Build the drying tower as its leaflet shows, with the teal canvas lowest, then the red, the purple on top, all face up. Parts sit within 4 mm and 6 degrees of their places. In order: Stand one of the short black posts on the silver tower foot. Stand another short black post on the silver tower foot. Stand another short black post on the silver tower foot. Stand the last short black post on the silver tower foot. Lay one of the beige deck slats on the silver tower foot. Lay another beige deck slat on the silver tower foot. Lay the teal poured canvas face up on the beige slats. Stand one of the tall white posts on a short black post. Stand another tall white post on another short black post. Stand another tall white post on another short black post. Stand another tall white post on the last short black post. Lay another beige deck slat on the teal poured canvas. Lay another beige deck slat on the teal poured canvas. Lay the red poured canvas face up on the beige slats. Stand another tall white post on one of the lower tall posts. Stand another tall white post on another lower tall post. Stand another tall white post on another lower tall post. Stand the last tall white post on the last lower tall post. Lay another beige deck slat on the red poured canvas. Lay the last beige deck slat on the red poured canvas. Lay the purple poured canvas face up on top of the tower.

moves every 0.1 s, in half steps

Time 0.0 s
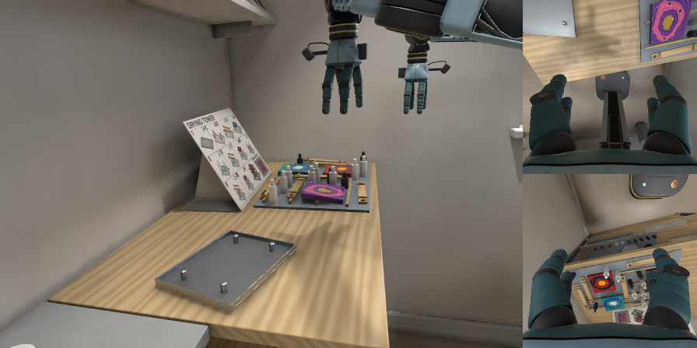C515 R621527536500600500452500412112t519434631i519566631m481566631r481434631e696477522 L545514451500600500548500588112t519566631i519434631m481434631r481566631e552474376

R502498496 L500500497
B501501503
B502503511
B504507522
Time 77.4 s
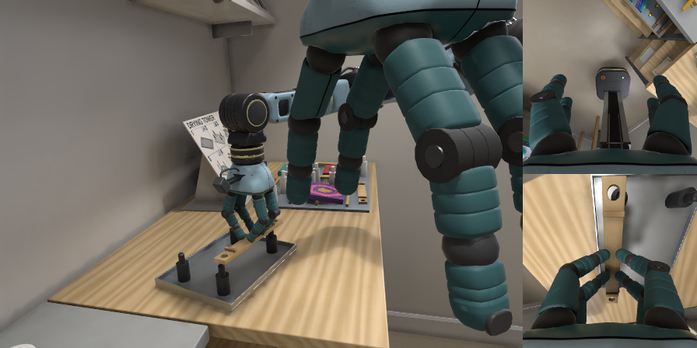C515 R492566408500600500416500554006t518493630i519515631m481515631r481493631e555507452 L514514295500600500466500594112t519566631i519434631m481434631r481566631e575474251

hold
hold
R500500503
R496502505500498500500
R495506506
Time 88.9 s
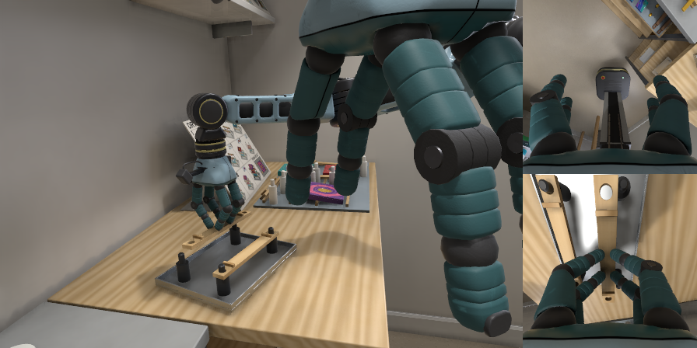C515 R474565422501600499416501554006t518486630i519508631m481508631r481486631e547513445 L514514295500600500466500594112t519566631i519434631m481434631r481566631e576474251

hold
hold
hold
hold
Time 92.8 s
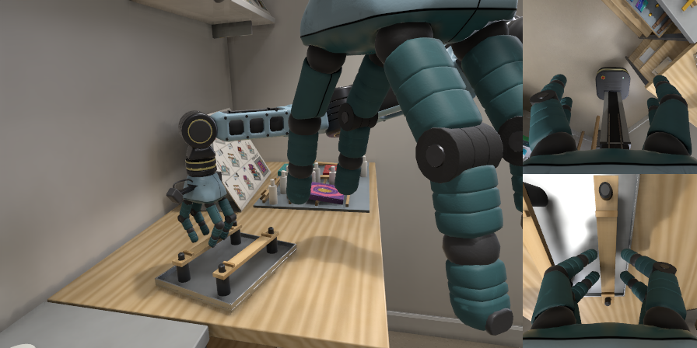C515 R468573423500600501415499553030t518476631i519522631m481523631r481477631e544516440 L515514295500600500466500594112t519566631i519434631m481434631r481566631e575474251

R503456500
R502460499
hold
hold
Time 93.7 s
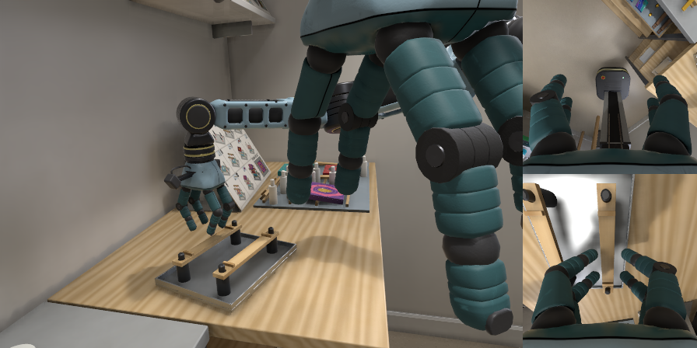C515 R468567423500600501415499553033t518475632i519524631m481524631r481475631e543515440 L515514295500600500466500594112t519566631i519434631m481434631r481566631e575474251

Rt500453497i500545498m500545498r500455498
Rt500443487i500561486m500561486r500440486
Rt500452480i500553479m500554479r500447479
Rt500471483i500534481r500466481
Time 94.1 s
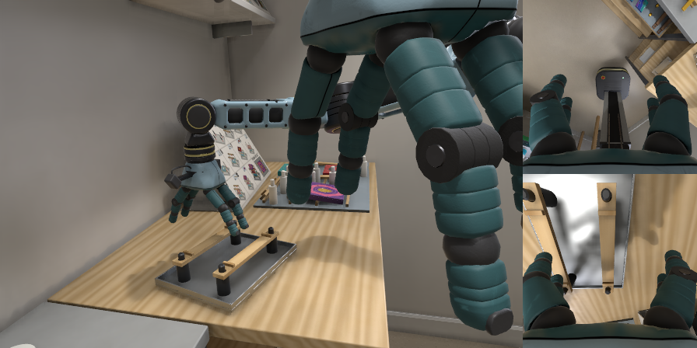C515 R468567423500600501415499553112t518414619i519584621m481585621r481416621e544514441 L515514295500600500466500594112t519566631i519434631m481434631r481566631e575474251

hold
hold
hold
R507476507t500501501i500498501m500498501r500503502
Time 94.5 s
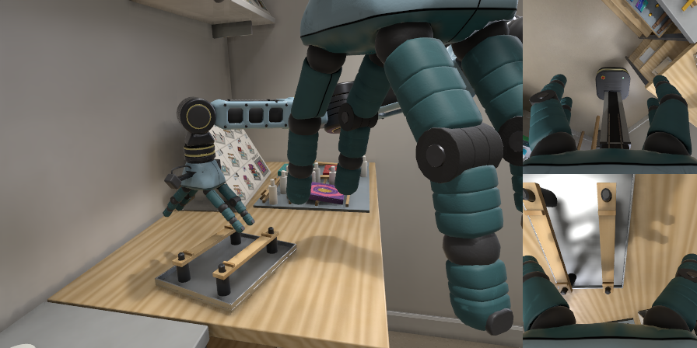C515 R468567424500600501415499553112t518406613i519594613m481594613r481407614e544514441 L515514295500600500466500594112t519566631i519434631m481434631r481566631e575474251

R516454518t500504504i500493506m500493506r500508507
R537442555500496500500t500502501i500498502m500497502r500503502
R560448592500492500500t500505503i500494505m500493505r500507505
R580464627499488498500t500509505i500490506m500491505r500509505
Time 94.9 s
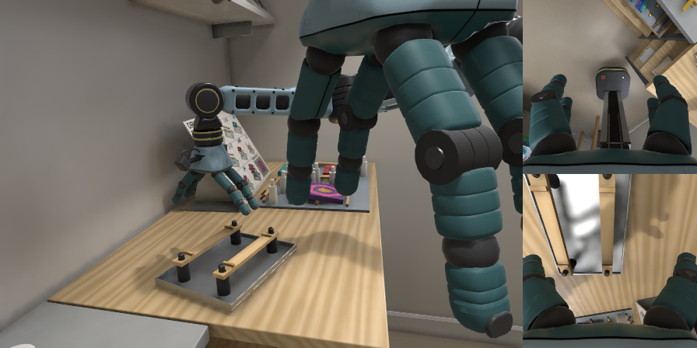C515 R474560432499600502414499551112t518410617i519589618m481588618r481413619e548511446 L514514295500600500466500594112t519566631i519434631m481434631r481566631e575474251

R594478647499486498500t500512508m500489507r500511507
R600486655499486498500t500513508i500491505m500489506r500510506
R600490657499486498500t500511507i500491505m500490506r500508505e590370551
R600490657500484500500t500504502i500495503m500495503r500509505e581376531
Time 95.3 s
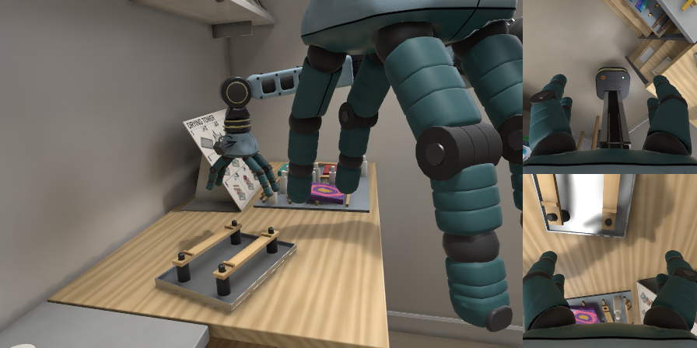C515 R488558455500600501410499544112t518425626i519577624m481576625r481425626e562494458 L515514295500600500466500594112t519566631i519434631m481434631r481566631e575474251

R601490659500484500500t500506503i500488506m500489505r500514507e572402518
R603492662500484500500t500503501i500496502m500497501r500504502e561426510
R603492662499484498500t500508503i500489504m500490504r500509503e551450506
R603496662499482498500t500499500i500502499m500503499r500494497
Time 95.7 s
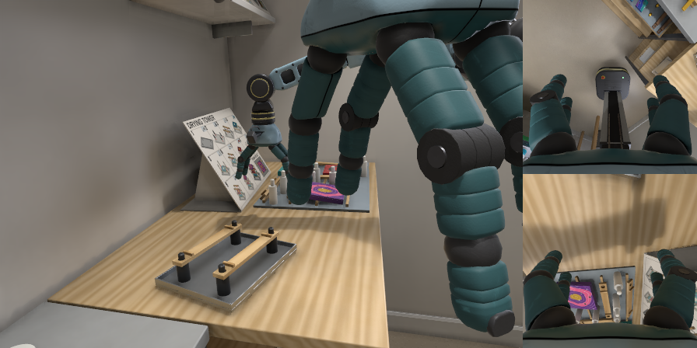C515 R502557479500600500407500536112t518431628i519569628m481568629r481434630e573480460 L515514295500600500466500594112t519566631i519434631m481434631r481566631e575474251

R602500661499480498500i500503499r500494497
R600510655
R593520645502490499500
R578524621m500501500
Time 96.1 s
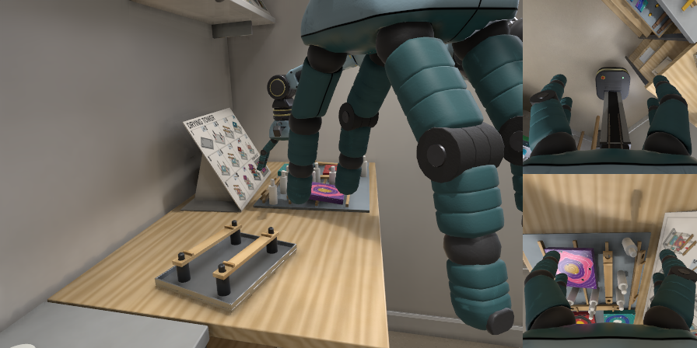C515 R517559503500600499404500529112t518427627i519573627m481573627r481427627e577479461 L515514295500600500466500594112t519566631i519434631m481434631r481566631e575474251

R562524594
R539518558
R522510528
hold
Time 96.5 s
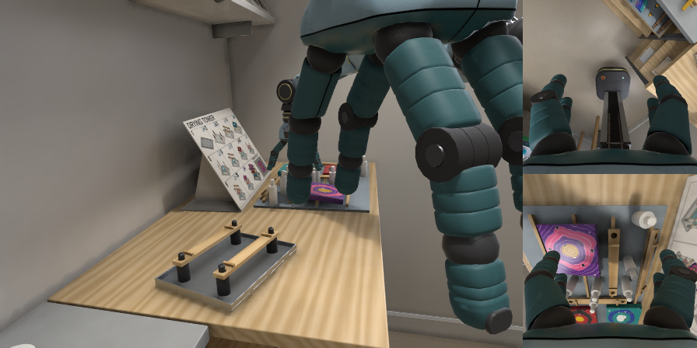C515 R523562513500600499404500528112t518427627i519573627m481573627r481427627e575483462 L514514295500600500466500594112t519566631i519434631m481434631r481566631e575474251

hold
hold
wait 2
B497495500
B493486500
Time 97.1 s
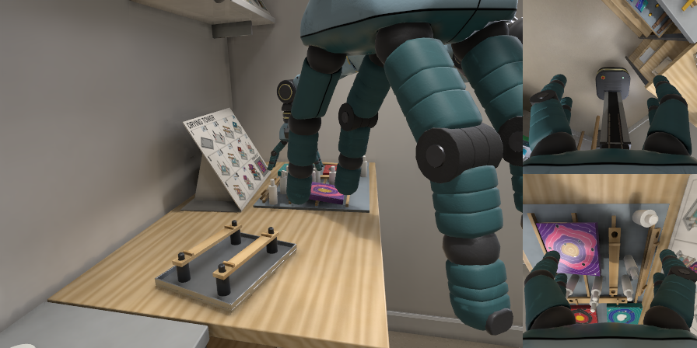C515 R523562513500600500404500528112t518427627i519573627m481573627r481427627e575484462 L515514295500600500466500594112t519566631i519434631m481434631r481566631e576474251

B487474500
B482464500
B478456500
B475450500
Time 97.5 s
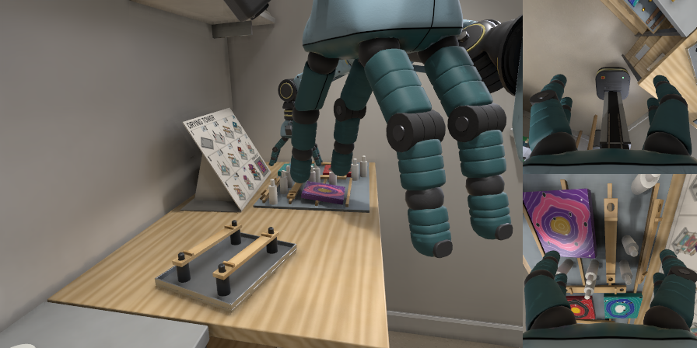C515 R525562528500600500404500528112t518427627i519573627m481573627r481427627e577484477 L517514310500600500466500594112t519566631i519434631m481434631r481566631e577474266

B472445499
B471443499
B471442500
B472444500
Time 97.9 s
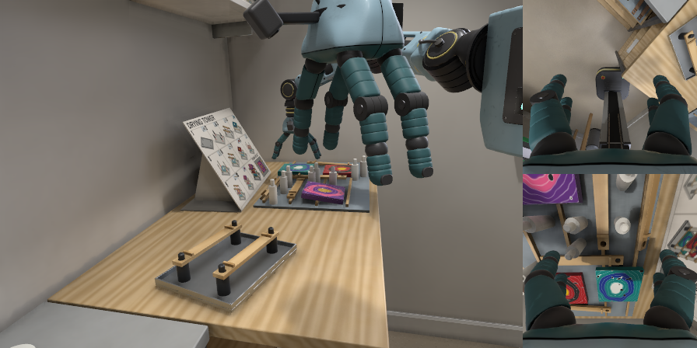C515 R528562554500600500404500528112t518427627i519573627m481573627r481427627e580484503 L520513336500600500466500594112t519566631i519434631m481434631r481566631e580474292

B474448500
B477455500
B481463500
B486472500
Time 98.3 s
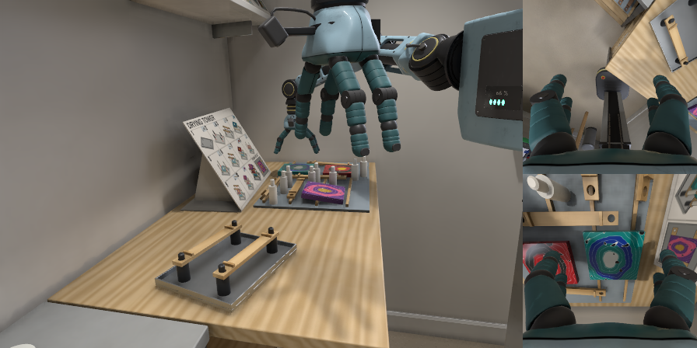C515 R531563576500600500404500528112t518427627i519573627m481573627r481427627e583483524 L522513358500600500466501594112t519566631i519434631m481434631r481566631e583474313

B491482500
hold
hold
hold
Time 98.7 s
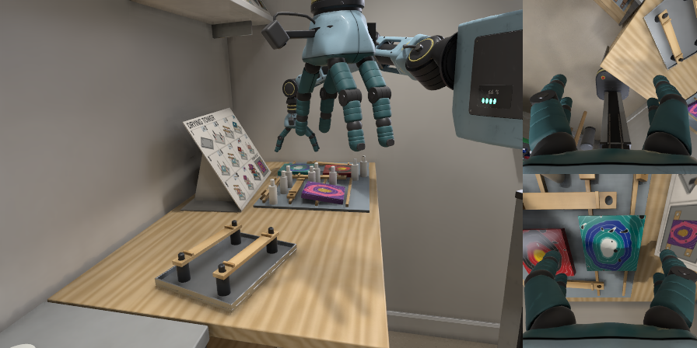C515 R531562580500600500404500528112t518427627i519573627m481573627r481427627e584483529 L523514362500600500466500594112t519566631i519434631m481434631r481566631e584474318

hold
hold
R502506503 L503498505
R500524503
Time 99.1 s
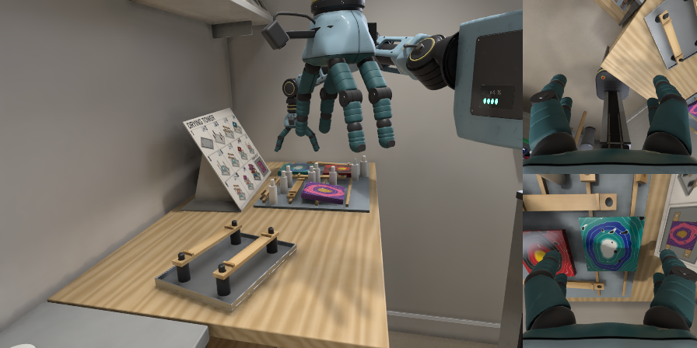C515 R531562580500600500404500528112t518427627i519573627m481573627r481427627e584484529 L523514362500600500466500594112t519566631i519434631m481434631r481566631e584474318

R497546502
R497576502
R498594504
R501590502
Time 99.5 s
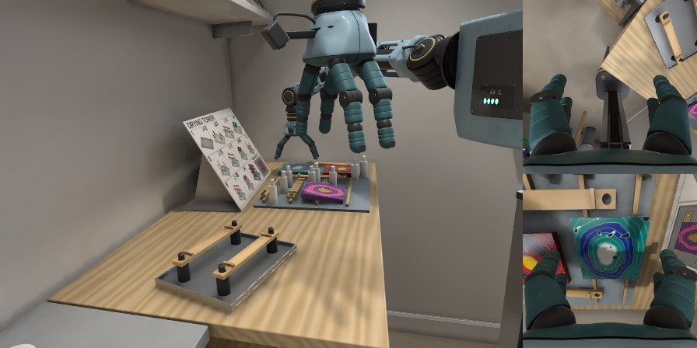C515 R531570580500600499404500528112t518427627i519573627m481573627r481427627e580490528 L523514362500600500466500594112t519566631i519434631m481434631r481566631e584474318

R503570500
R502542499501500502500
hold
hold
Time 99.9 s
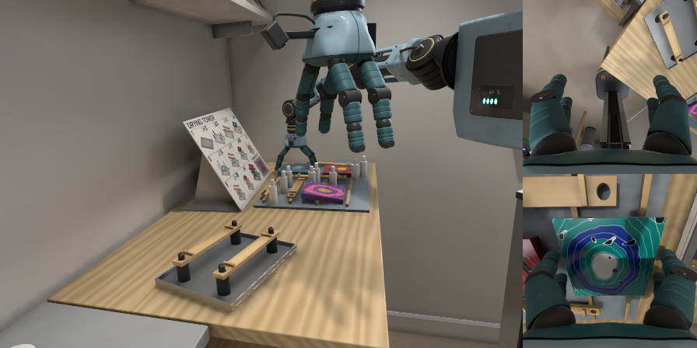C515 R530581581500600500404500528112t518427627i519573627m481573627r481427627e576495528 L523514362500600500466500594112t519566631i519434631m481434631r481566631e584474318

R503500498t500506504i500494504m500493504r500505504
Rt500512504i500488504m500488504r500511504
Rt500504501i500498501m500496501r500502501
Rt500504501i500494502m500492503r500507502
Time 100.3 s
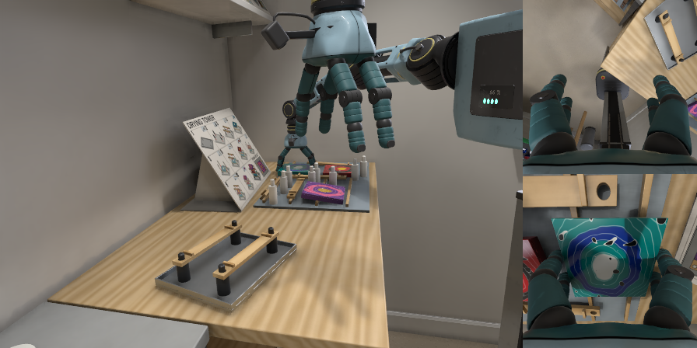C515 R530581581500600500404500528112t518433629i519569629m481568629r481432629e576495528 L523514362500600500466500594112t519566631i519434631m481434631r481566631e584474318

Rt500507503i500488504m500487505r500511504
hold
Ri500489504
hold
Rr500509503
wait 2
R503476498
R502450496
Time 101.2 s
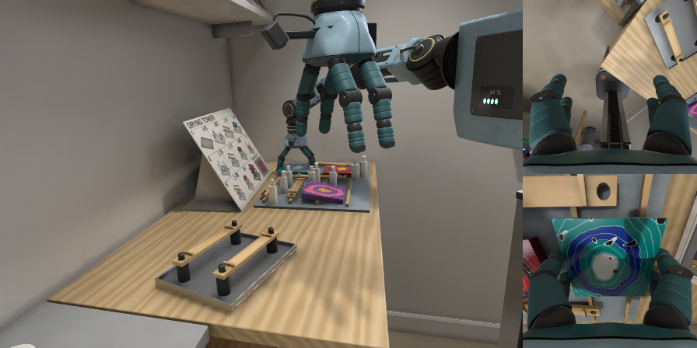C515 R530581581500600500404500528112t518433630i519567630m481567630r481432630e576495528 L523514362500600500466500594112t519566631i519434631m481434631r481566631e584474318

R500410486
R494384467
R483388428500502500500
R468412390500506500500
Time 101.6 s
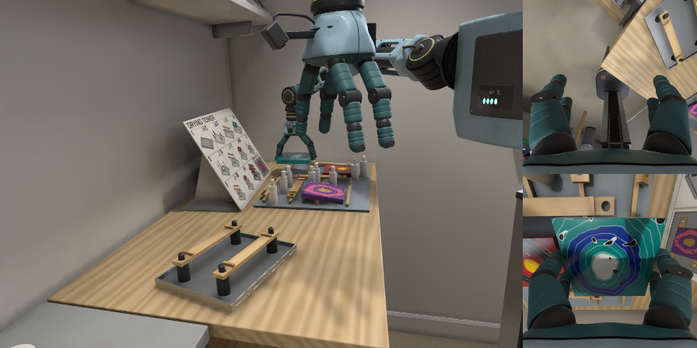C515 R530569579500600500404500528112t518433630i519567630m481567630r481432630e583485529 L523514362500600500466500594112t519566631i519434631m481434631r481566631e584474318

R459446355500508500500
R451472338498508501500
R450488329498508501500
R451496327497508500500
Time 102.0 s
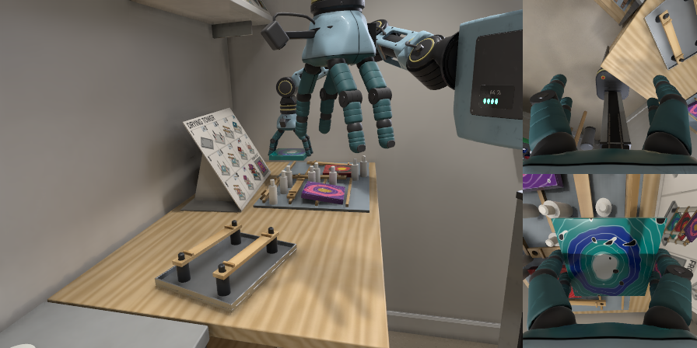C515 R522560555500600501405500532112t518433630i519567630m481567630r481432630e588475528 L523514362500600500466500594112t519566631i519434631m481434631r481566631e584474318

R452500325497508500500
R451500324497508500500
R449500325498508501500
R449500325498510501500
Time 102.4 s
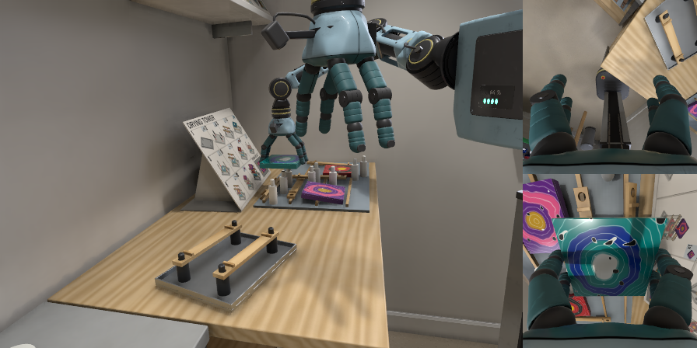C515 R514561529501600501407500536112t518433630i519567630m481567630r481432630e585475527 L523514362500600500466500594112t519566631i519434631m481434631r481566631e584474318

R451500327498510501500i500491503m500490503r500510503
R452500328498510501500
R452498328498508501500
R452498328497508502500
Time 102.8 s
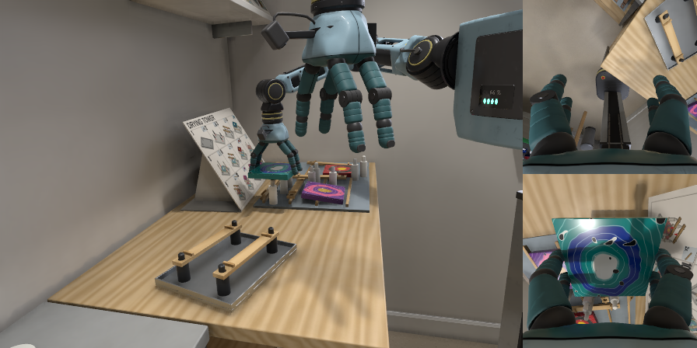C515 R507561503501600501409501541112t518433630i519567630m481567630r481433630e576485527 L523514362500600500466500594112t519566631i519434631m481434631r481566631e584474318

R450500329498510501500
R449500328500510503500
R449500328500510503500
R451498327500510503500
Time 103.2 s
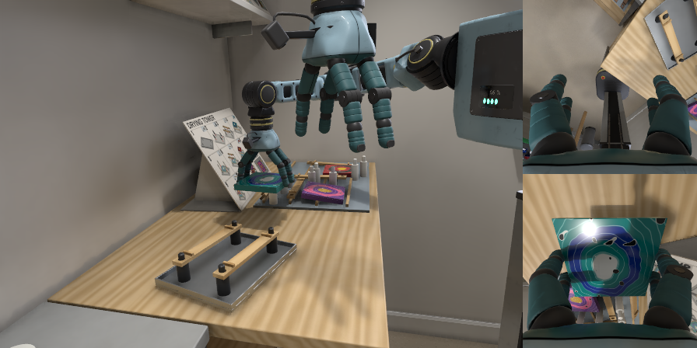C515 R500562481501600500411501545112t518433630i519567630m481567630r481433630e563507519 L523514362500600500466500594112t519566631i519434631m481434631r481566631e584474318

R451498327500510503500
R452498325500510503500
R452502325501510502500e412544359
R452506325501510502500
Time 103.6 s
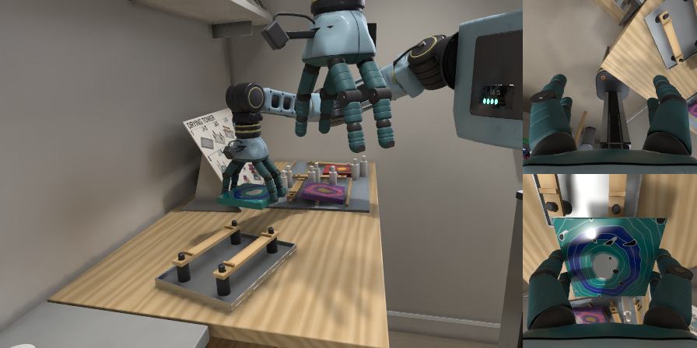C515 R492562455500600500413501550112t518433630i519567630m481567630r481433630e548520500 L523514362500600500466500594112t519566631i519434631m481434631r481566631e584474318

R454514332
R457522342500504503500
R466526369
R474526401
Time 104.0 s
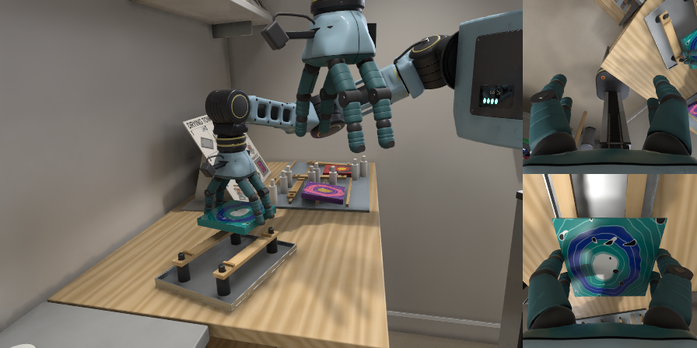C515 R483565428501600500416501554112t518433630i519567630m481567630r481433630e539522478 L523514362500600500466500594112t519566631i519434631m481434631r481566631e584474318

R486518439
hold
hold
R500502497
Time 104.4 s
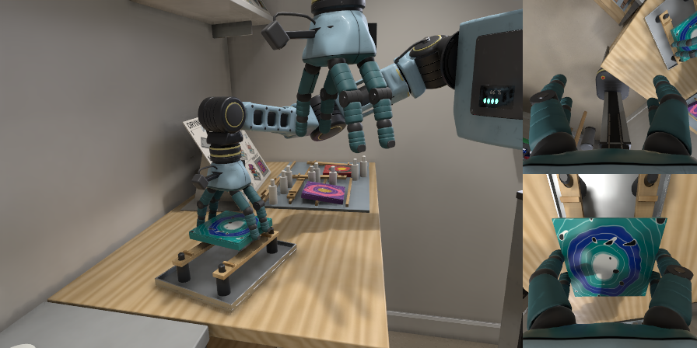C515 R481567420500600500416500554112t518433630i519567630m481567630r481433630e538522471 L523514362500600500466500594112t519566631i519434631m481434631r481566631e584474318

hold
hold
hold
R500502497
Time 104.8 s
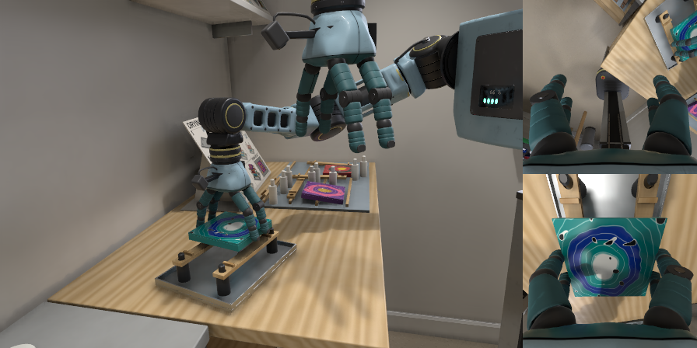C515 R481567420500600500415500553112t518433630i519567630m481567630r481433630e538522471 L523514362500600500466500594112t519566631i519434631m481434631r481566631e584474318

R499504496
R497506492
R496508491
R497508490
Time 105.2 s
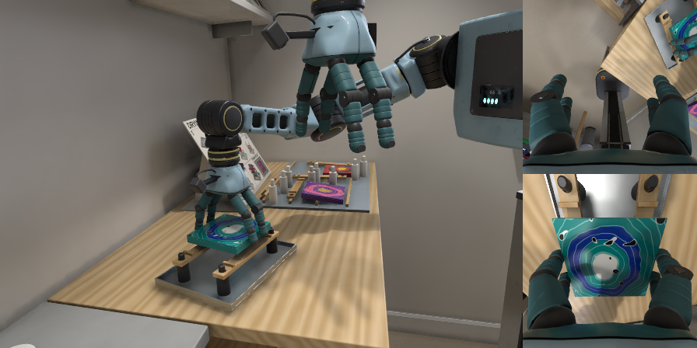C515 R480569419500600500415500553112t518433630i519567630m481567630r481433630e538522470 L523514362500600500466500594112t519566631i519434631m481434631r481566631e584474318

R497510490
R497510492
R498510494
R500512497
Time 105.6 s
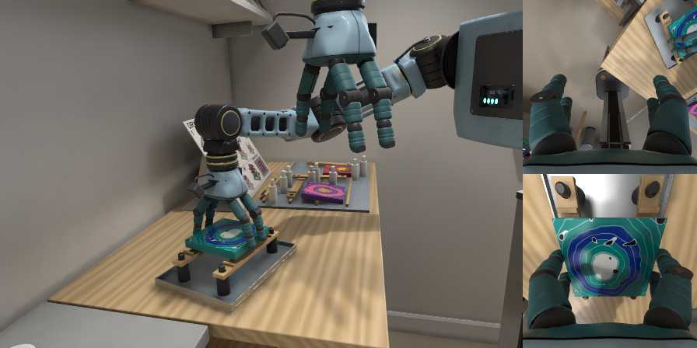C515 R480570417500600500415500553112t518433630i519567630m481567630r481433630e537522468 L523514362500600500466500594112t519566631i519434631m481434631r481566631e584474318

R503512498
R503514498
R502514499
hold
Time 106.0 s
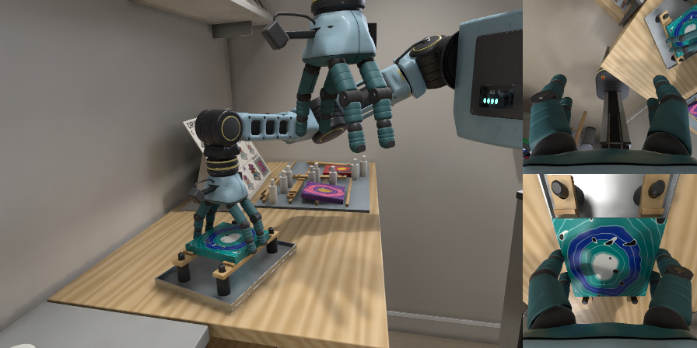C515 R479573417500600500415500553112t518433630i519567630m481567630r481433630e538523468 L523514362500600500466500594112t519566631i519434631m481434631r481566631e584474318

R503504500
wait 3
Rt500504501i500495502m500495502r500505502
Rt500501500i500499500m500499500r500501500
Rt500498500i500502499m500502499r500498500
Rt500496499i500504498m500504498r500496499
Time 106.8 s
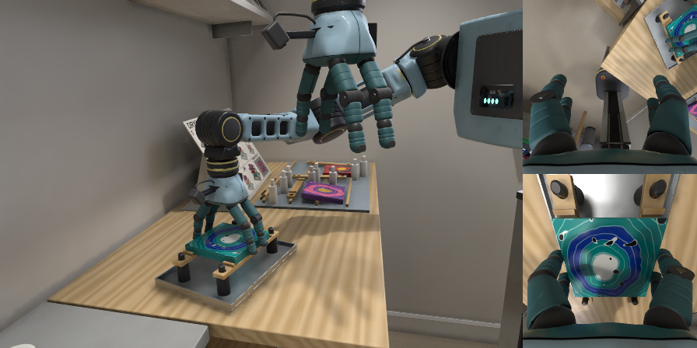C515 R480573417500600500415500553112t518432629i519569629m481569629r481431629e538523467 L523514362500600500466500594112t519566631i519434631m481434631r481566631e584474318

Rt500492496i500507496m500507496r500492496
Ri500508495m500507495r500494496
Rt500497497i500503498m500503498r500497497
R503498500t500500499i500499500m500499500r500500499
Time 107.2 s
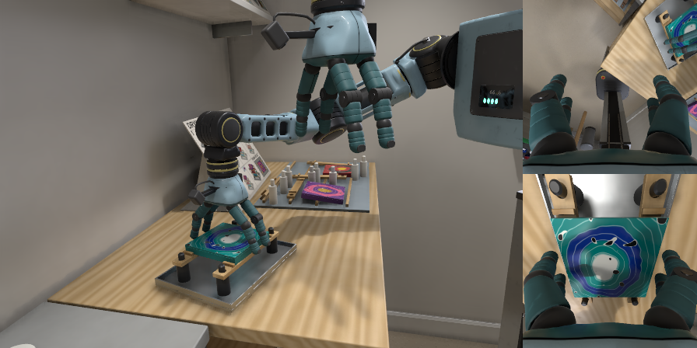C515 R480573417500600500415500553112t518425626i519576625m481575625r481425626e538523468 L523514362500600500466500594112t519566631i519434631m481434631r481566631e584474318

R503484500t500501500m500499501
R503460500t500501501m500499501r500501501
R508438514
R517426542
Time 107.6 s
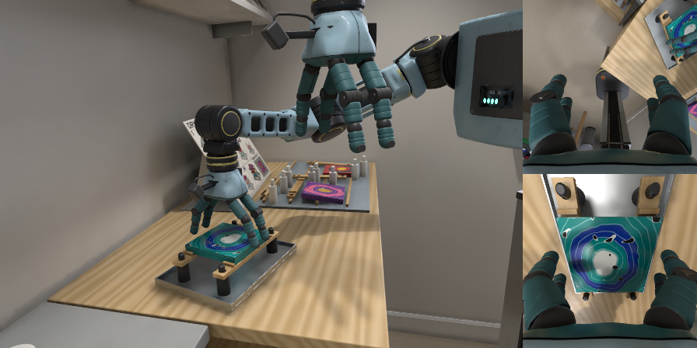C515 R480569417500600500415500553112t518426626i519574626m481574626r481426626e537522468 L523514362500600500466500594112t519566631i519434631m481434631r481566631e584474318

R528432571500498500500t500510505i500491505m500489505r500510505
R537450594502496499500t500512505m500488505r500512505e516494592
R544470611502494499500t500512504i500491505m500489504r500511504e526496606
R549484625500494497500t500512501i500492502m500490502r500510502
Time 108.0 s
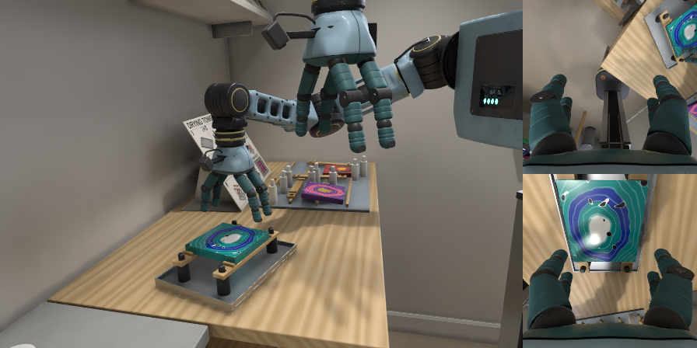C515 R484561429499600500415499552112t518437631i519566630m481564631r481436631e539521481 L523514362500600500466500594112t519566631i519434631m481434631r481566631e584474318

R554490638500494497500t500512500i500486501m500487501r500513501
R558492650500494497500t500511500m500488500r500512500
R562492660500492497500t500511500i500489500m500489500r500511500
R566492669500492497500t500511500i500489500m500489500r500510500
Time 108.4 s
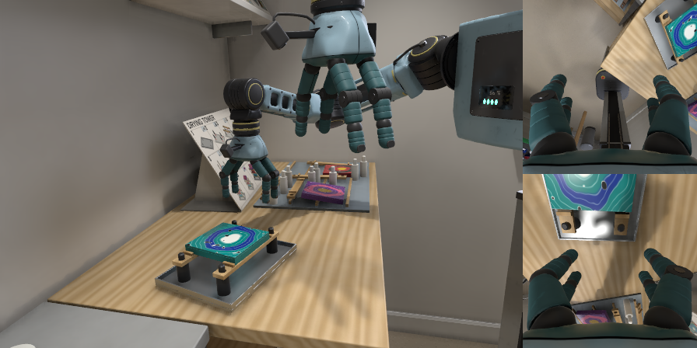C515 R492559451499600499413499549086t518451631i519553631m481551631r481449631e549519501 L523514362500600500466500594112t519566631i519434631m481434631r481566631e584474318

R568490672500492497500t500511500i500489500m500489500r500511500
R571490676502492499500t500511500i500489500m500489500r500511500
R575488675502492499500t500511500i500489500m500489500r500511500
R577488674502492499500t500512500i500489500m500489500r500511500
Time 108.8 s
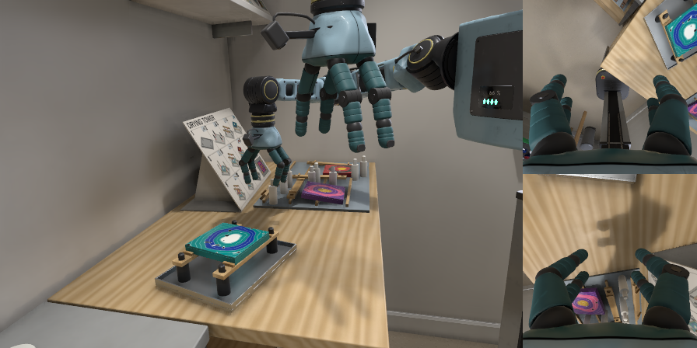C515 R501559477499600499411499546060t518465631i519540632m481539631r481461632e565504521 L523514362500600500466500594112t519566631i519434631m481434631r481566631e584474318

R580486671502492499500t500512500i500489500m500488500r500511500e608302541
R583484669502492499500t500513500i500488500m500488500r500512500e604328515
R586484670502494499500t500506499i500488499m500487499r500512499
R590486669500494500500t500506499i500487499m500492499r500512499
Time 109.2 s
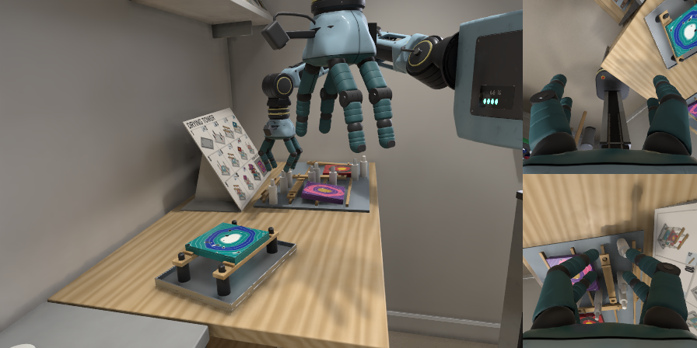C515 R513557503499600500409500541032t518479631i519527632m481525632r481474632e582476527 L523514362500600500466500594112t519566631i519434631m481434631r481566631e584474318

R595488668500494500500t500503500i500494500m500494500r500506500
R598488666500494500500i500495500m500496500r500505500
R603488662502494499500t500502499i500497499m500496499r500503499
R605488658502492499500t500506498i500491497m500491497r500509497
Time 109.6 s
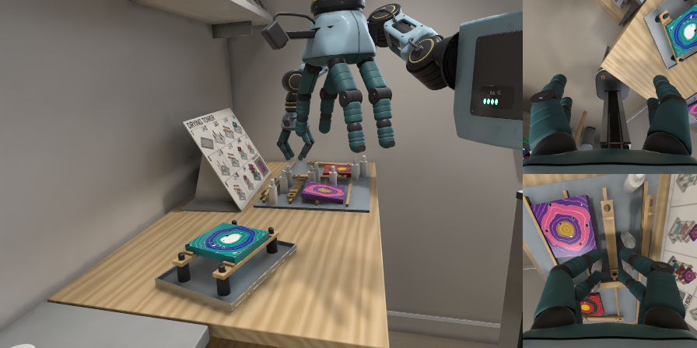C515 R527556528499600499408499538022t518482631i519520631m481519631r481481631e596466525 L523514362500600500466500594112t519566631i519434631m481434631r481566631e584474318

R610490655502492499500t501500500i500498500m500499500r500501500
R613490653502492499500t500498501r500499501
R615490651502492499500
R617490650502492499500
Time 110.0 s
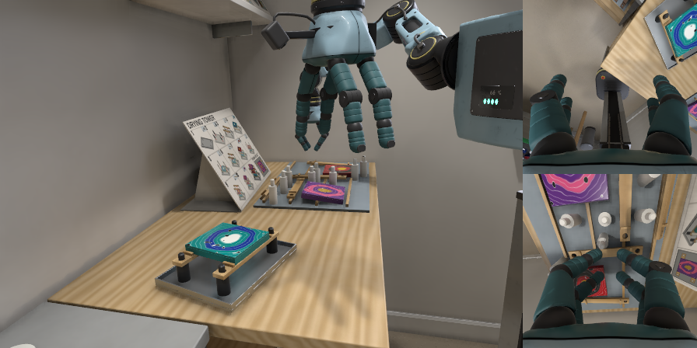C515 R543555552499600499406499534019t519482631i519517631m481517631r481483631e607465525 L523514362500600500466500594112t519566631i519434631m481434631r481566631e584474318

R618492649502490499500
R618494649502490499500
R616502646503490498500
R611512642
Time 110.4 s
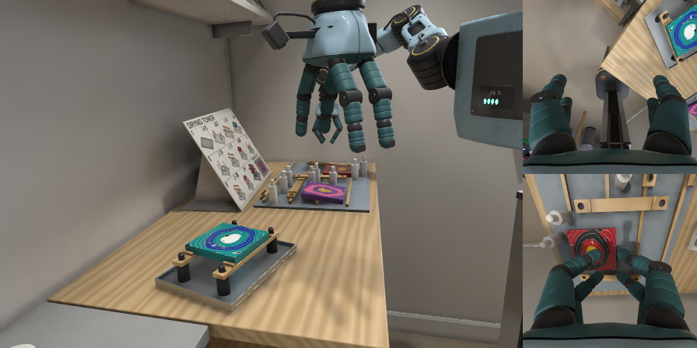C515 R560554575499600499405499530020t518482631i519518631m481518631r481482631e612470526 L523514362500600500466500594112t519566631i519434631m481434631r481566631e584474318

R599522626
R580524603
R557520570
R532512538
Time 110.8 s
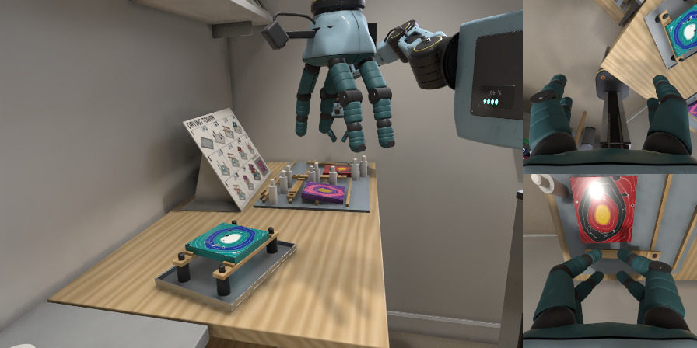C515 R574557592499600499404499528020t518482631i519518631m481518631r481482631e611479529 L523514362500600500466500594112t519566631i519434631m481434631r481566631e584475318

hold
R505500504502500499500
hold
hold
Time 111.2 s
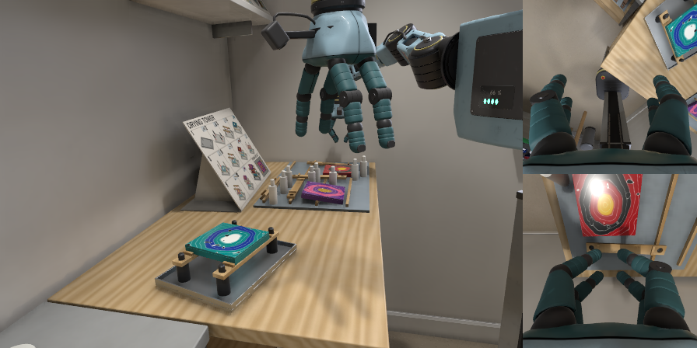C515 R575558594500600500404500528020t518482631i519518631m481518631r481482631e610480529 L523514362500600500466500594112t519566631i519434631m481434631r481566631e584475318

hold
B500504500
R502498499 B499516500
B499532500
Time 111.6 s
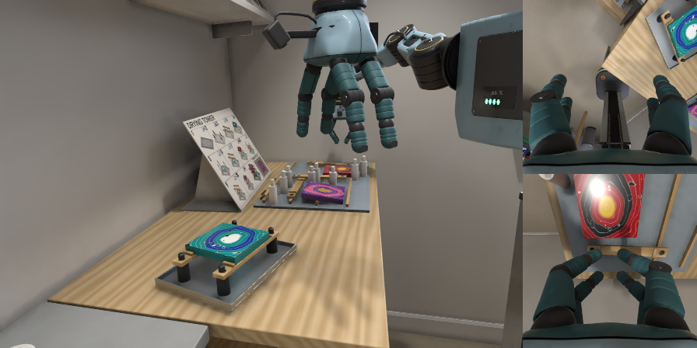C515 R576559592500600499404500528020t518482631i519518631m481518631r481482631e611480527 L524514360501600499466501594112t519566631i519434631m481434631r481566631e584475316

B498546499
B498554499
B497556500
B498551500
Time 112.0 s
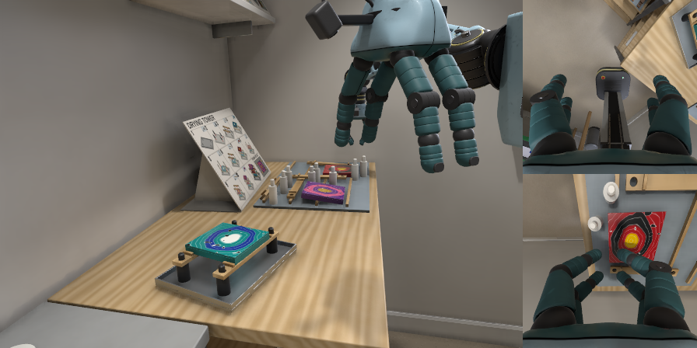C515 R586557570500600500404500528020t518482631i519518631m481518631r481482631e619479508 L533514337500600500466500594112t519566631i519434631m481434631r481566631e592475296

B498540500
B499524499
hold
hold
